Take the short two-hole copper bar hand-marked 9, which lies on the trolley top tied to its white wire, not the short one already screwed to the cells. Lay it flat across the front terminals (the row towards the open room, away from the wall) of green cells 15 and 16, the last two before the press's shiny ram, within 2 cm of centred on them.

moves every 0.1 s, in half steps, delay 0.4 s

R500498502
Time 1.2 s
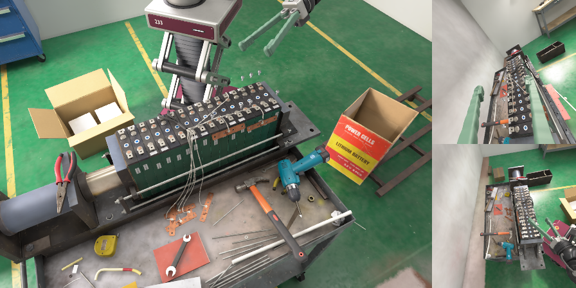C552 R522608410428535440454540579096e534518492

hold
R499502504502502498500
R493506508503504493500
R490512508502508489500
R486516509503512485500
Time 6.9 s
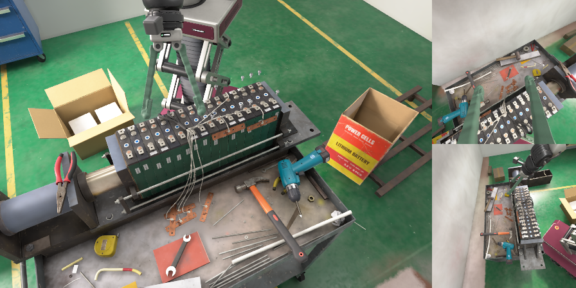C552 R477609356502583444400498493096e453513471

R503496505
hold
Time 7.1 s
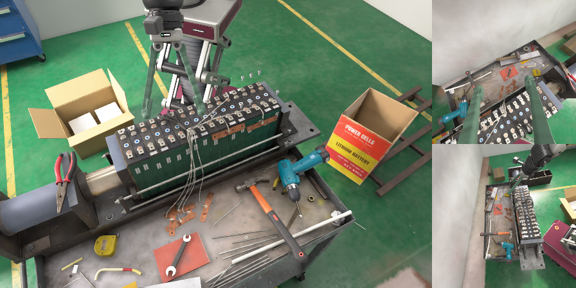C552 R477609356502583444400498493096e453513471

hold
R501520496504502499493
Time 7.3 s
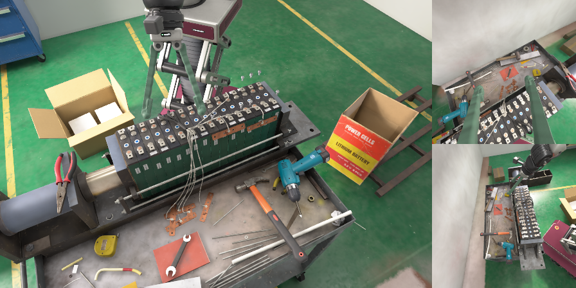C552 R477609357502583444400498493096e453513471

R501542487508502500480
R501568477513502501500
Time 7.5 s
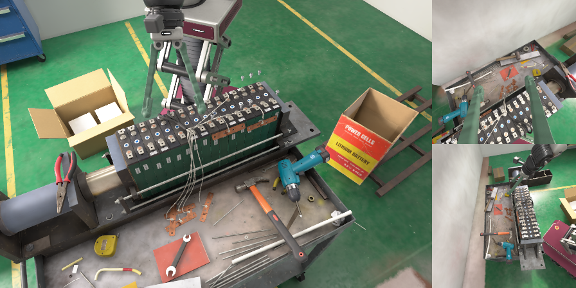C552 R477609357502583444400498493096e453513472

R500584473515502501485
R500594471516504500500
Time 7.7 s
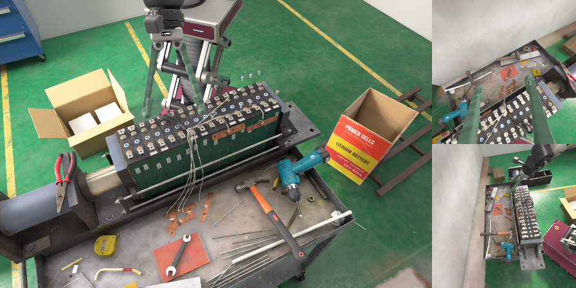C552 R477609357502583444400498493096e453513471

R500598471517504502487
R499600478517502502500
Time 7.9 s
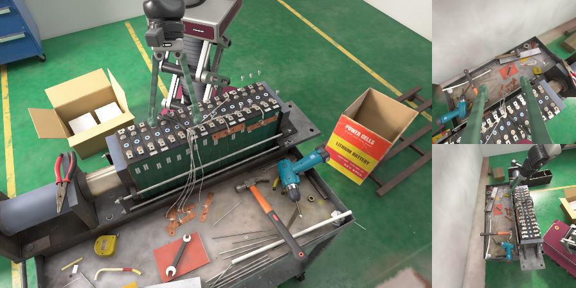C552 R477615354502585448400498493076e452516468

R501602485516502500489
R500602492515500501500
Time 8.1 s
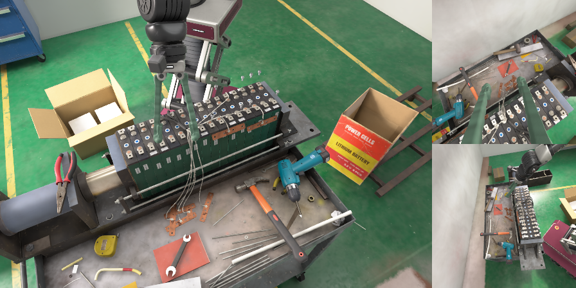C552 R477628350501589455400498495061e452528457

R503602495515500503490
R503602497515500503500
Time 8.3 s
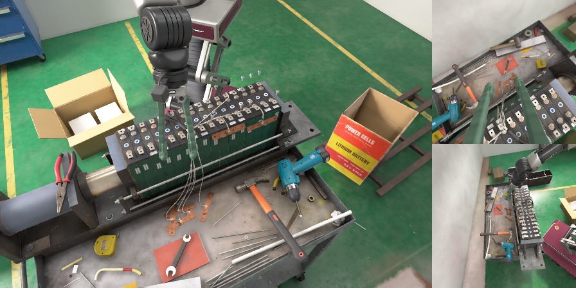C552 R477636348500592460400498495049e452533453

R504600499515500501495
R502598502512500499500
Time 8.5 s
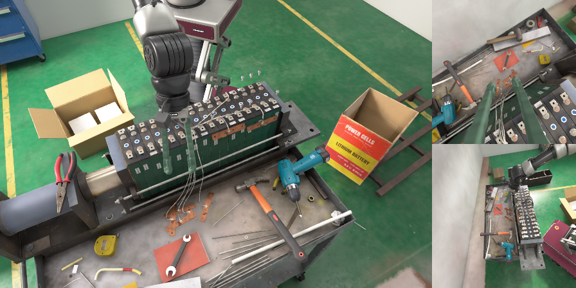C552 R477648346500594466400498496038e453543447

R503594503508500500500
R501586506506500501500
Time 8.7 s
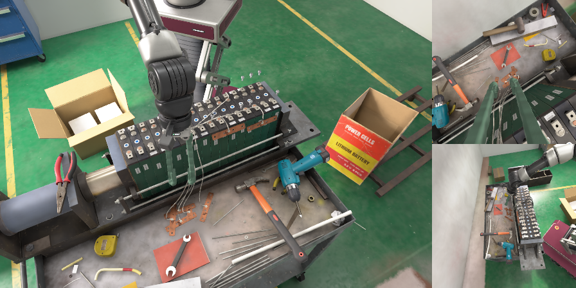C552 R477659345499596472400497496028e454554443

R502578510504500501500
R501560512502500502500
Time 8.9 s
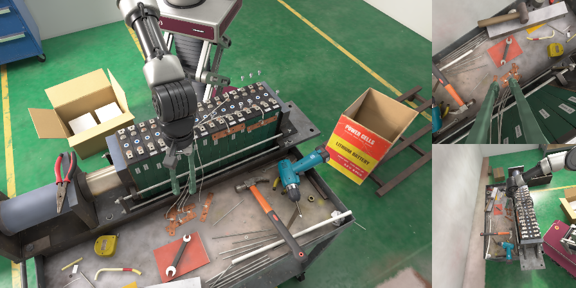C552 R477671344499598478400498495023e457565439

R503538512
R502514510
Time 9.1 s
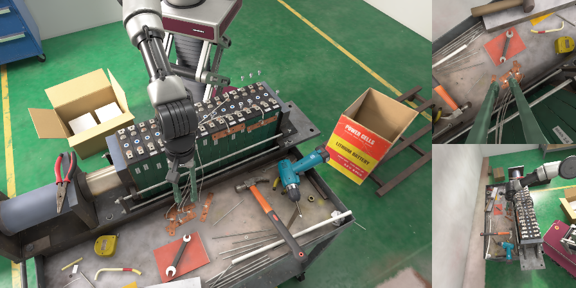C552 R477681344499598482400498495023e459576436

R502502510
hold
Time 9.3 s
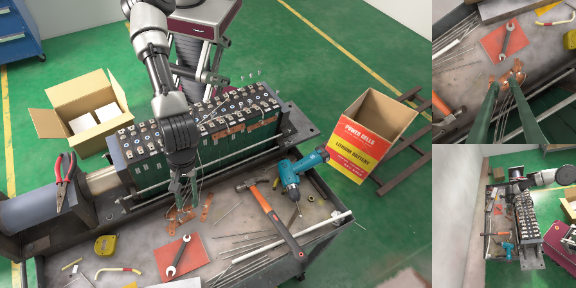C552 R477690345499599484400498495023e462585435

R502494510500500500500
hold
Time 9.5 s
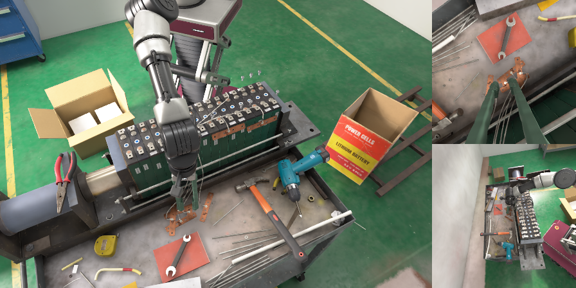C552 R477694345498599485400498495023e463590435

hold
hold
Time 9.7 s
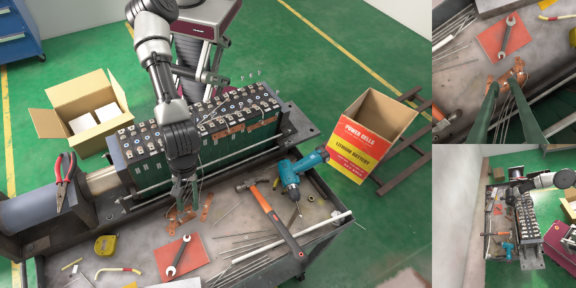C552 R477694345498599484400498495023e463590435

hold
R502494508
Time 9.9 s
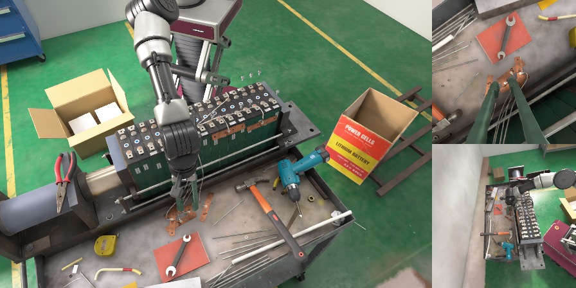C552 R477694345498599485400498495023e463590435

hold
hold
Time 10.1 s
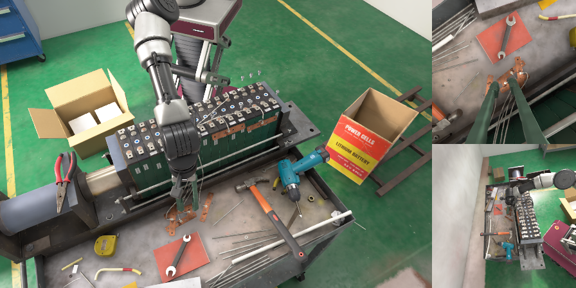C552 R477694345498599485400498495023e463590435

hold
R503508512
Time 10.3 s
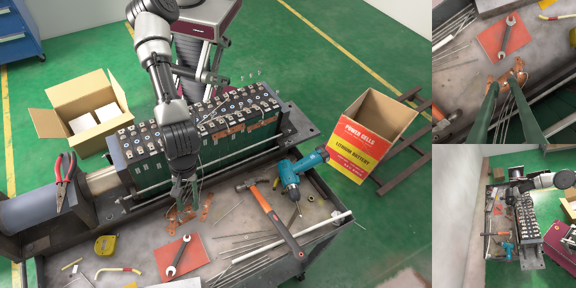C552 R477694345498599485400498495023e463590435

R503522512
R505526511
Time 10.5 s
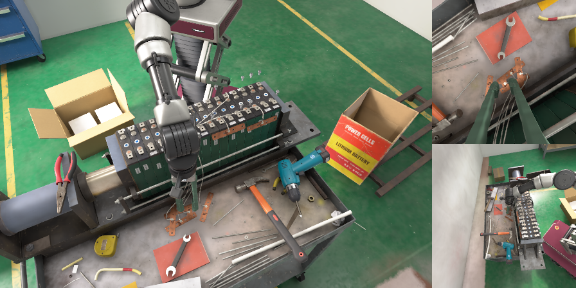C552 R477694344498599485400498495023e463591435

R505520511
R503516514
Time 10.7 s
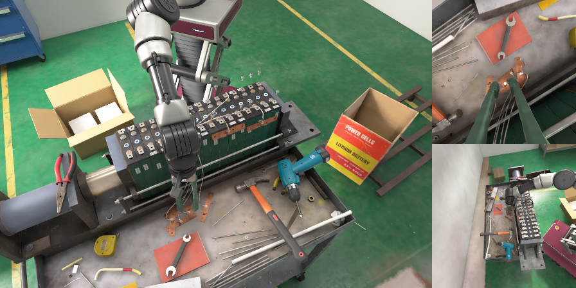C552 R477694344498599485400498495023e463591435

R501512514
R502510516
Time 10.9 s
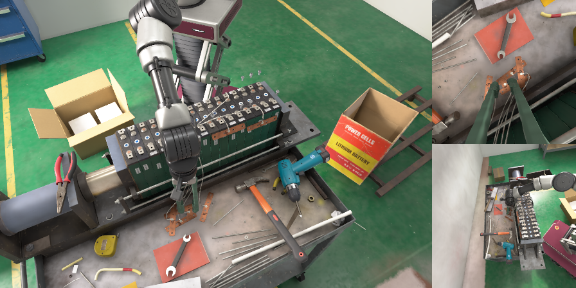C552 R477698344498599485400498495023e464593435

R502506518
R502502518500500500500
